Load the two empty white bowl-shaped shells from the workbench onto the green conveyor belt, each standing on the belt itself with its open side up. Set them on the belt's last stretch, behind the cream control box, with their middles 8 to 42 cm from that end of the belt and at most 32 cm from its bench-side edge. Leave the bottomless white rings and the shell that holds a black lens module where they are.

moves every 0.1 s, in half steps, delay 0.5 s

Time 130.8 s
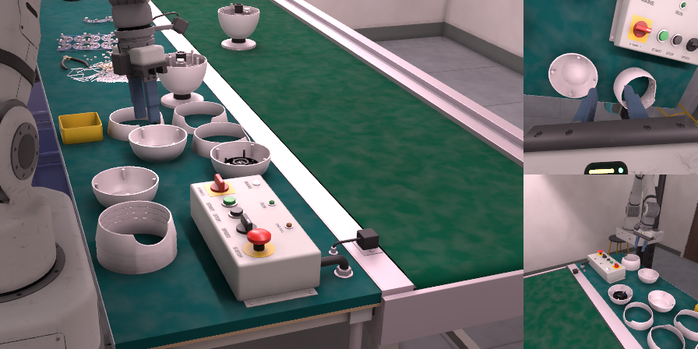C526 R450636576512598486560481422040e433517512

R453558546499496499500
R473558527500498500500
R489548509
R499532501
R501516499
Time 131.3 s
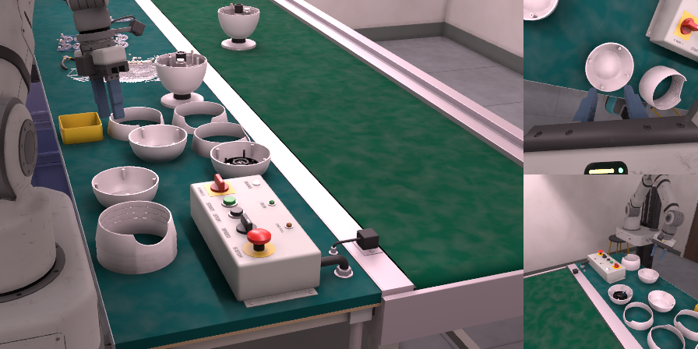C526 R431644594517597483567476429040e423530527

R501506499
hold
hold
R500510500
R500524500
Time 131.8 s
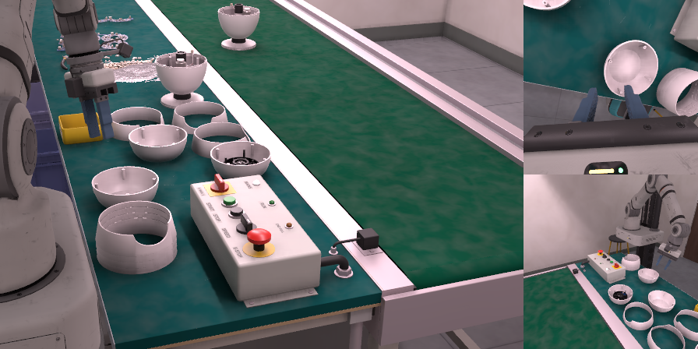C526 R425656599517597483567476430040e419541535

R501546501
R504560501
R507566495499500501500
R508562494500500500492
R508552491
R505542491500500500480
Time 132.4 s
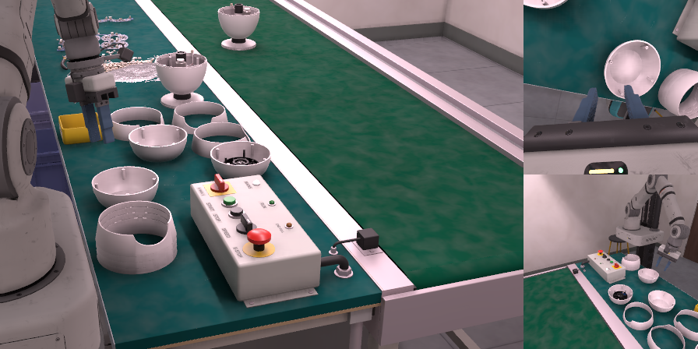C526 R425659598517597483567476430040e419543536

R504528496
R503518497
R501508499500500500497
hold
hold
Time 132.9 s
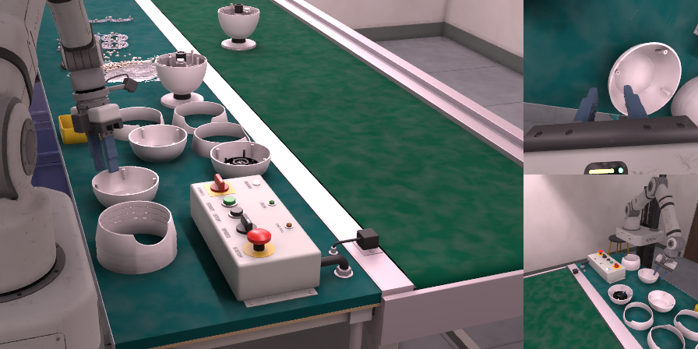C526 R427674597517597482567475430034e419552541

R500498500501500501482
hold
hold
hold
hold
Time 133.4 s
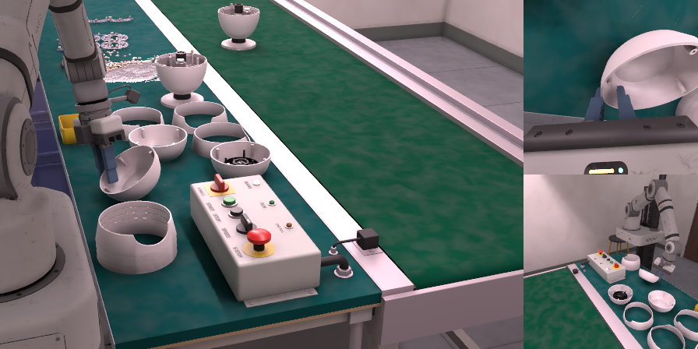C526 R428679597517597482567475430018e420554543

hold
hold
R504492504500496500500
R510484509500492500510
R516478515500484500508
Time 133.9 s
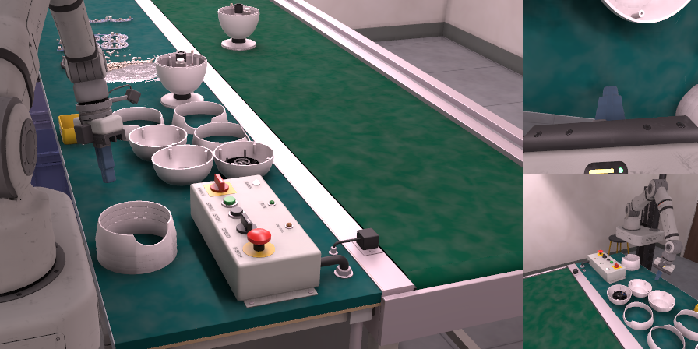C526 R428678597516597482567476430000e420554542

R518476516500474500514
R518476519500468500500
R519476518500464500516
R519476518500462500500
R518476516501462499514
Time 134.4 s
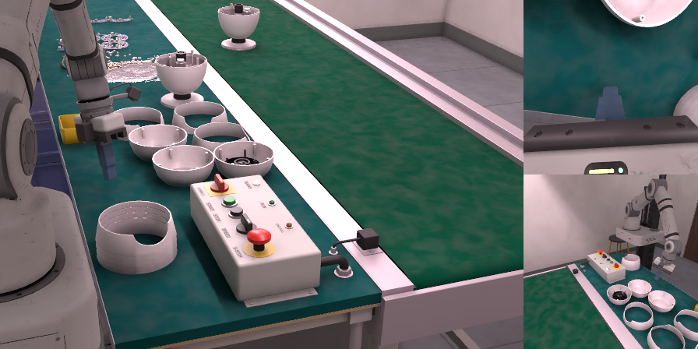C526 R429677598517597483569476432000e420553542

R516476518501462499500
R516476518500462500508
R518476519500462500500
R518476519500462500500
R516476518500464500500
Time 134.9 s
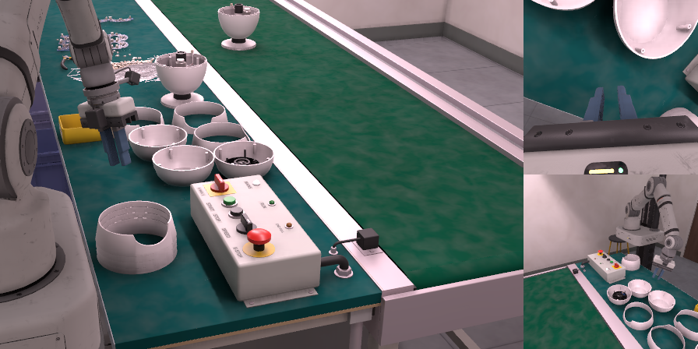C526 R433671602521597488586476455022e422550541

R516476518501466499500
R518476516501470499500
R518478516500476500503
R518482516500486500500
R515486513500494500500
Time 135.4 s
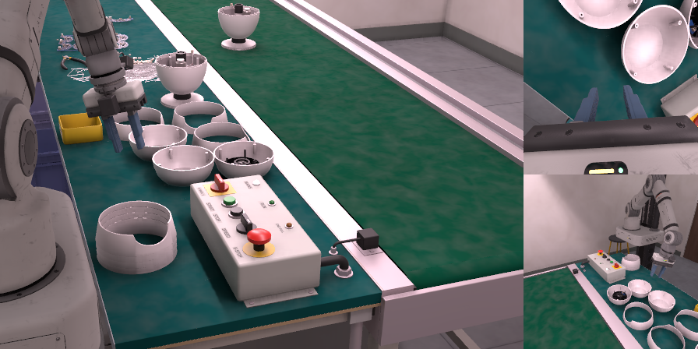C526 R438664607524597496596476486038e423547539

hold
hold
R500500500
hold
hold
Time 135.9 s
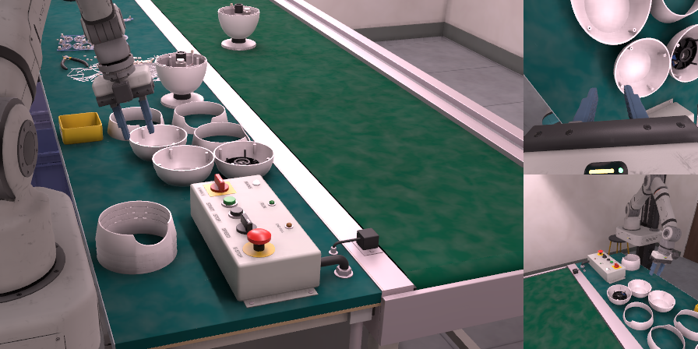C526 R442659612524597503597476510041e425544537

hold
R503510500
R506522500
R514540499
R517552499
R518560498
R517558499500500500491
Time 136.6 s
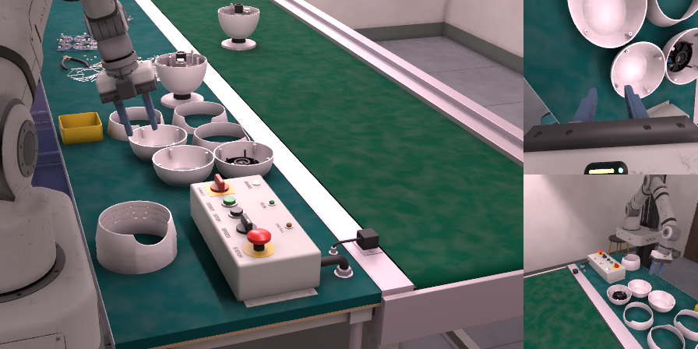C526 R443658613524597503596476510041e426544537

R514550499
R510538501500500500480
R506526503
R503516500
hold
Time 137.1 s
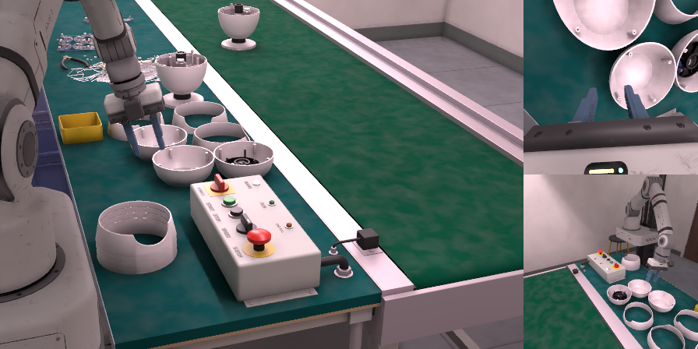C526 R447670612524597502596476510041e428551541

hold
R500500500
R500500500500500500480
hold
hold
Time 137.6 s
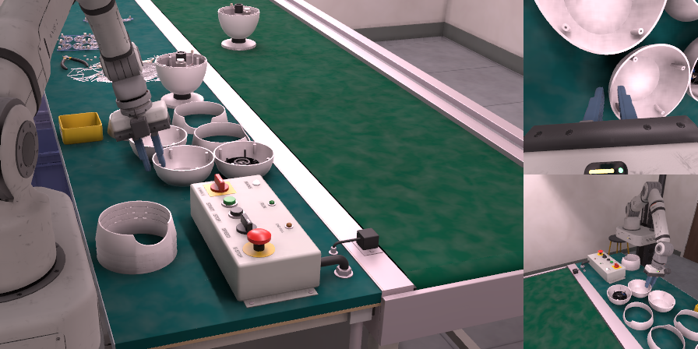C526 R449678613524597502596476510020e430557544

hold
hold
hold
hold
hold
R497488497
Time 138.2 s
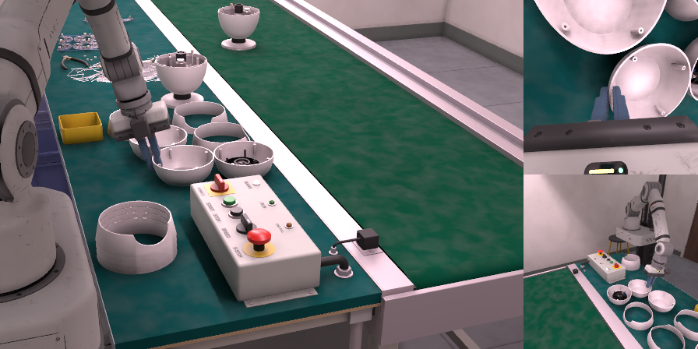C526 R449678613524597502596476510003e430557544

R491472495
R484444488
R479422481
R492404473
R514402467
R552418464500504500500
R580442462499508499500
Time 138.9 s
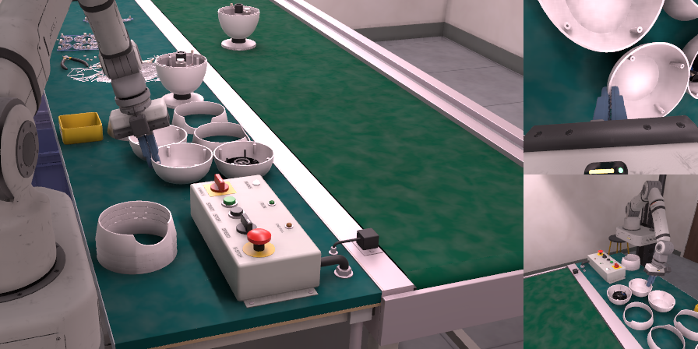C526 R448676612524597502596476510002e429555543

R602468466499512499500
R608484468500514500500
R612494469500516500500
R612498472499518499500
R612502472499520499500
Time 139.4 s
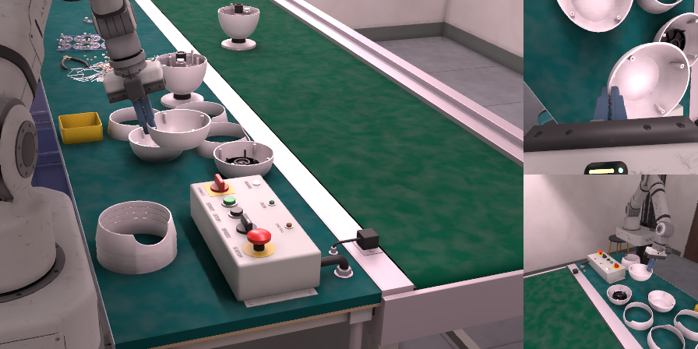C526 R450653605524597503597476509002e430537532

R611502474500520500500
R612500472501518499500
R612500472501518499500
R611502474499518499500
R611502474499518499500
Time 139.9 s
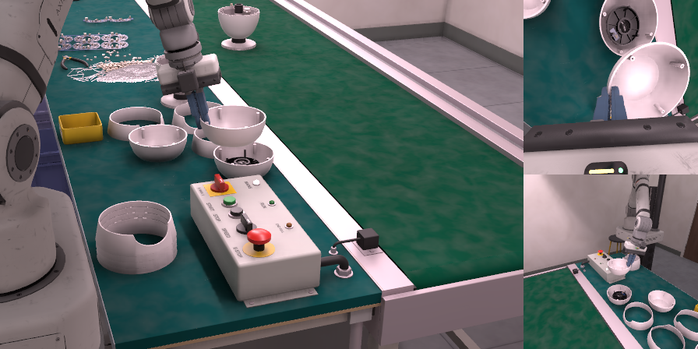C526 R478649597524597499597476497002e444535527

R611502474500518500500
R611502474501518499500
R612506472501518499500
R611512474500518497500
R608524474499516499500
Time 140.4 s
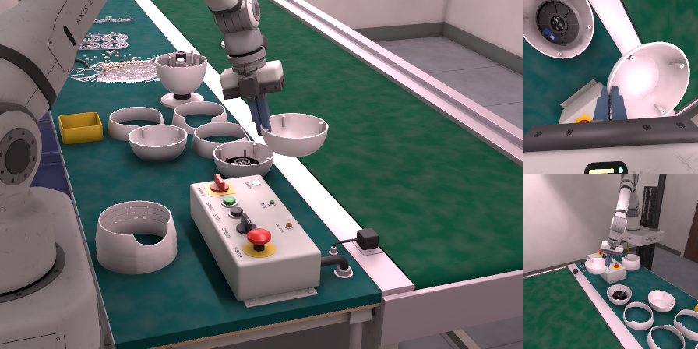C526 R508649591523597495595476480002e460540525

R601538476500512500500
R587558479501508499500
R570574483
R543576491
R521568498
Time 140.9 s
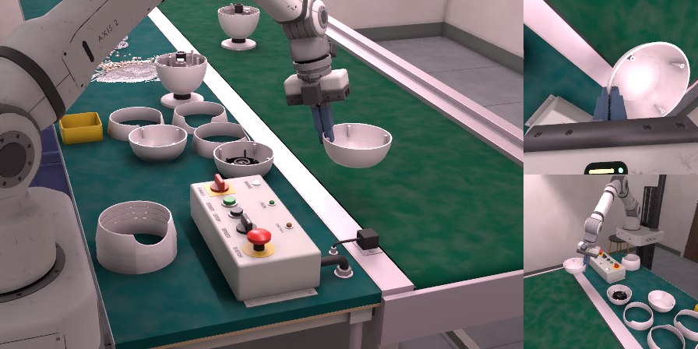C526 R537651585522597491590476465002e475551523

R506548500
R500530500
R500514500500500500500
hold
hold
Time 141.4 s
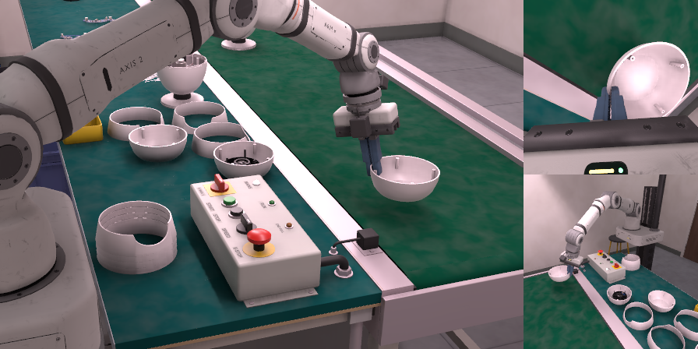C526 R558667580522597489588476459002e488572523

hold
hold
R499506499
R499512499
R500516500
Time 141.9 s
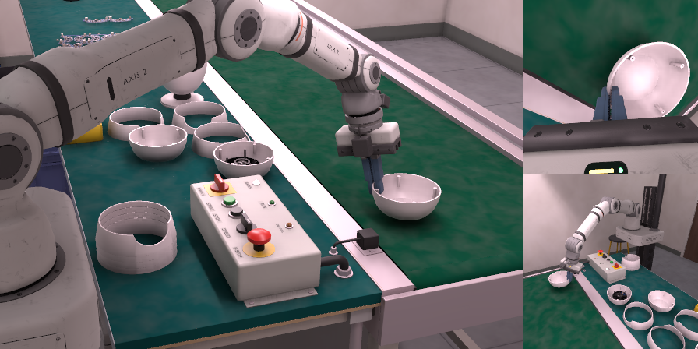C526 R559674580522597489588476459002e489578524

R500516500
R500512500
R500506500
R500502500
hold
hold
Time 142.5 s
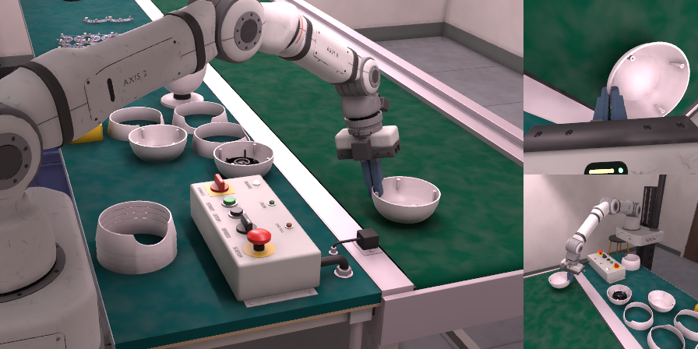C526 R559676580522597489588476459002e489580524

R500502500500500500524
hold
hold
hold
R499498499
hold
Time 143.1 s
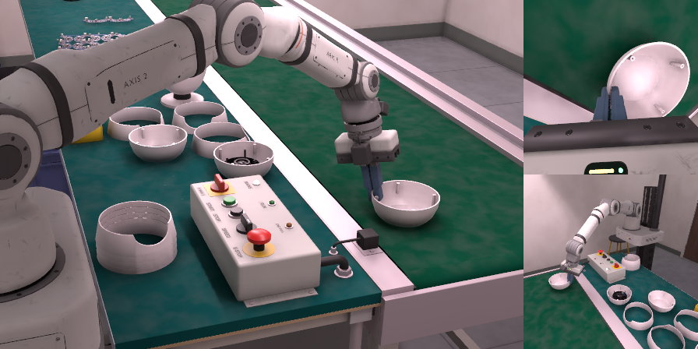C526 R559678580522597490588475459002e489581524

hold
hold
R497486503
R493470505
R485444508
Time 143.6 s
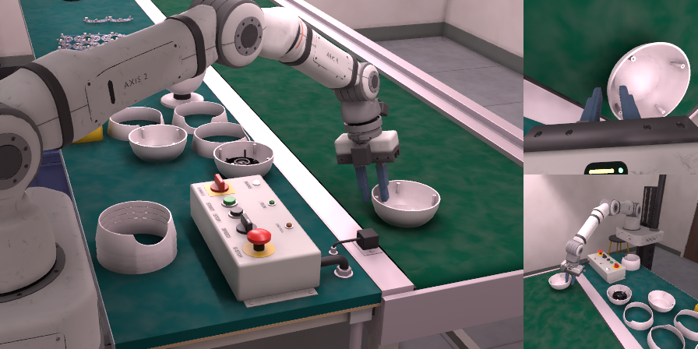C526 R559678580522597490588475459026e489581524

R471428511
R450418522501504501500
R429426530503508503504
R414442538507516507500
R401460543510522509506
R396476546512528511500
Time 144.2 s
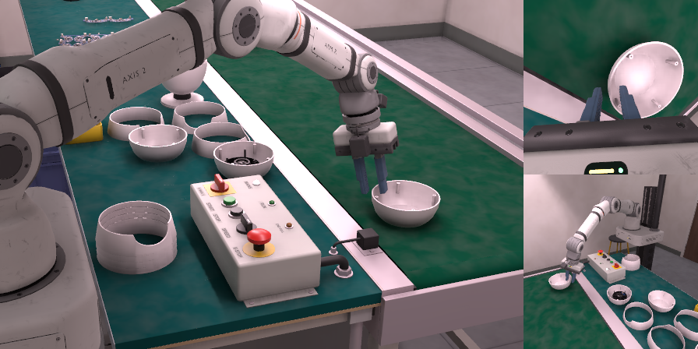C526 R557673581522597490588475459026e488576524

R393484546513530512500
R393492546515532513500
R393496546515532513504
R392498547515530513500
R393498549515530513500
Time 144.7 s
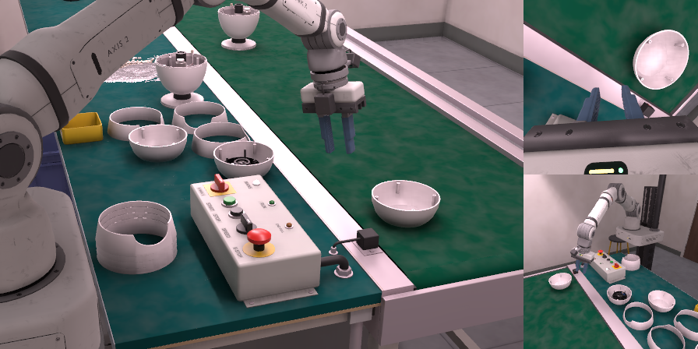C526 R538656589518598493584481449032e478558526

R393498549515532513500
R395500547515532513504
R393498549515530511500
R395498547515530511500
R393498549513530512500
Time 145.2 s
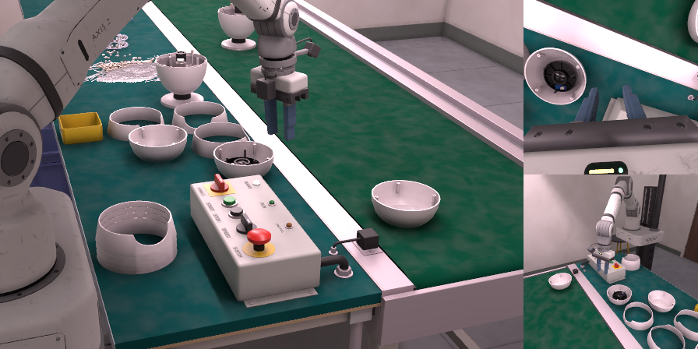C526 R510654600506600502567497426036e466550528

R395498547513528512500
R397502544510520509500
R403504541509514505500
R418512536
R436516528501502501500
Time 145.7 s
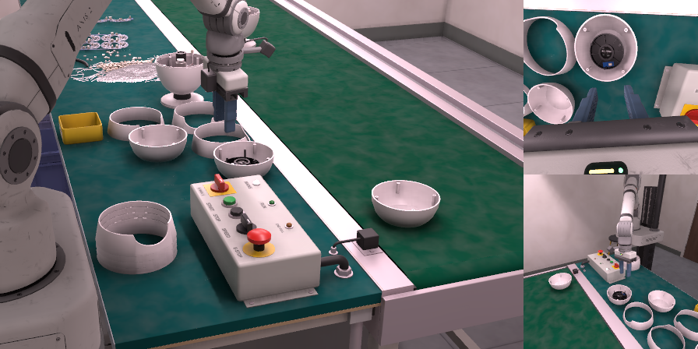C526 R482653613497599514543514411040e454545531

R460518517
R481516509
hold
hold
R499500499
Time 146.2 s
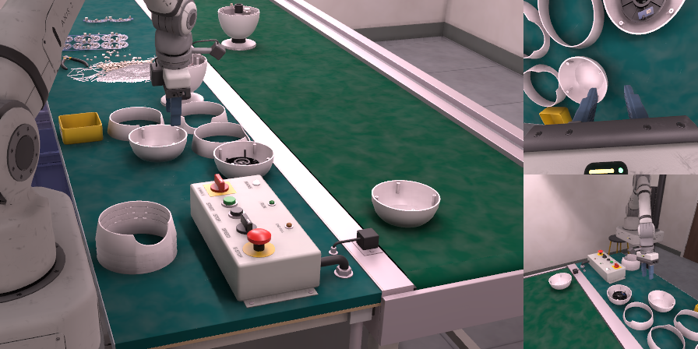C526 R456654623494597523527524407040e442544535

hold
hold
hold
R501508501
R503520506
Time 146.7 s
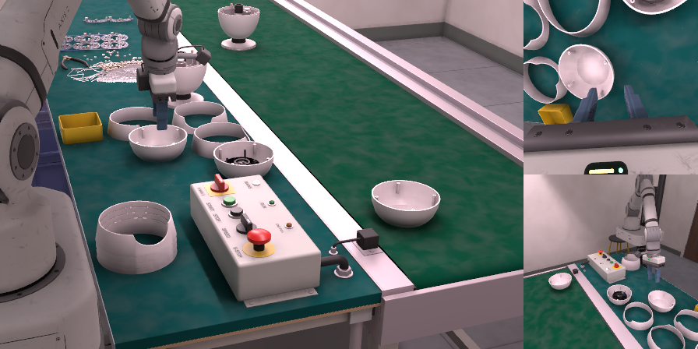C526 R450658626493597523527524407040e439547537

R505540510
R503554514
R501562514
R498558514500500500492
R498548511
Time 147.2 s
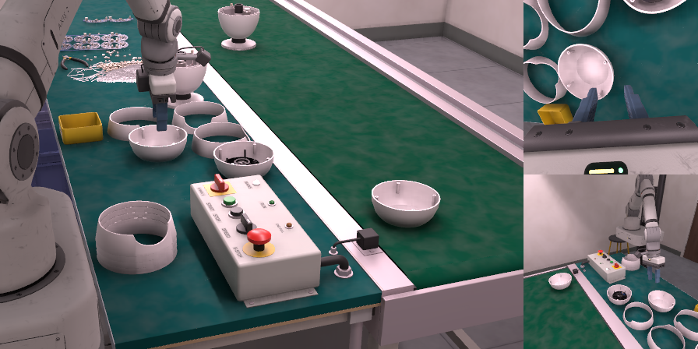C526 R450659626493597523527524407040e439547537

R499536510501500501480
R497524506
R499514504501500499500
R499506501
R500502500
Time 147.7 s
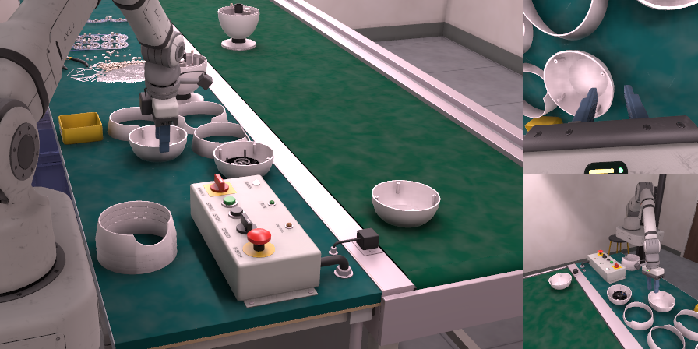C526 R450673629493597523527524407040e440558542

hold
R500500500500500500480
hold
hold
hold
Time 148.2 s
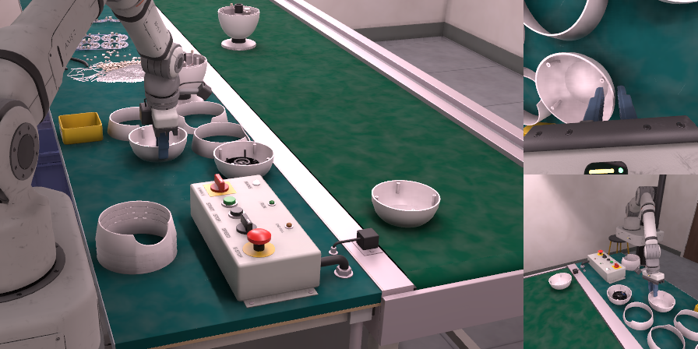C526 R450678630493597523527524407020e440563544

hold
hold
hold
hold
R500486500
R500468500
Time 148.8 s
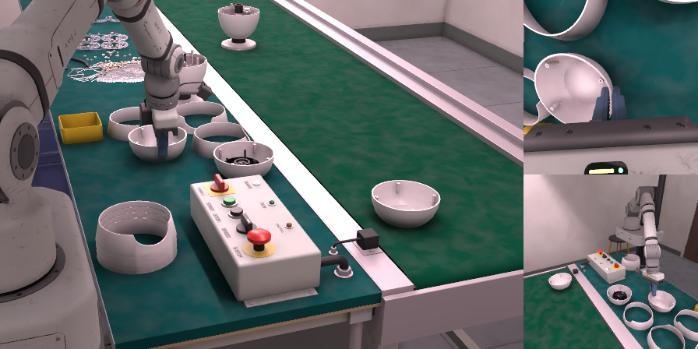C526 R450678630493597523527524407003e440563544

R501440499
R506418497
R522402493500502500500
R543404485499504501500
R570422477499508501500
R589446470500514500500
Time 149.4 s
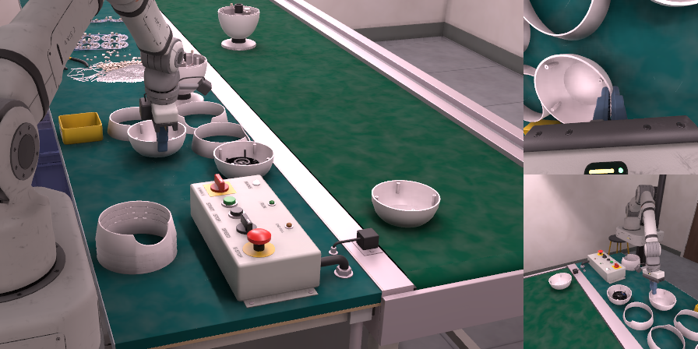C526 R450674630493597523527524407002e440561544

R602468466500518500500
R606484464500520500500
R609494464500522500500
R609500464500522500500
R610502462500522500500
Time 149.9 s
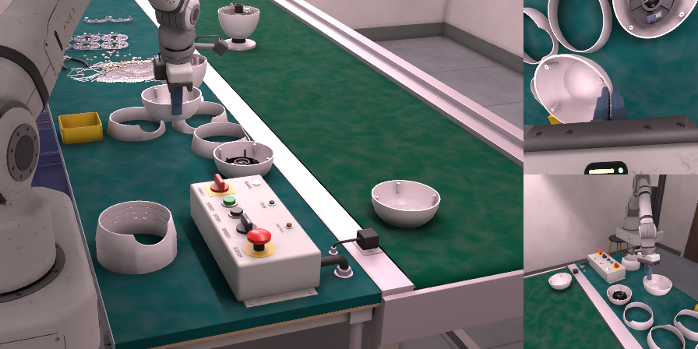C526 R461652627494597523523524406002e443548536

R610502462499522499500
R610502465500522497500
R609502464501522499500
R609502464500522500500
R610502462500522500500
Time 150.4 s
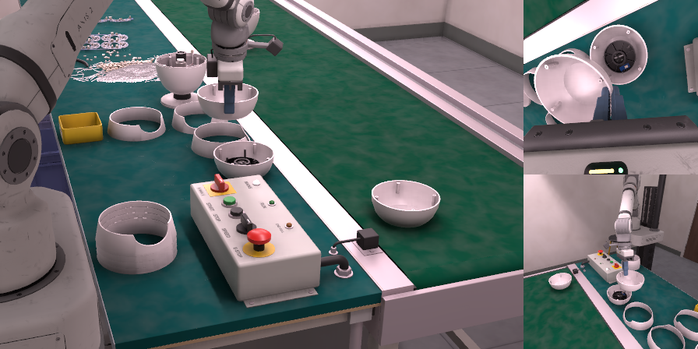C526 R490649618498597524504524403002e456545530

R609508464500520500500
R609514464501520499500
R606526464501518499500
R599538466500516497500
R584558471499510499500
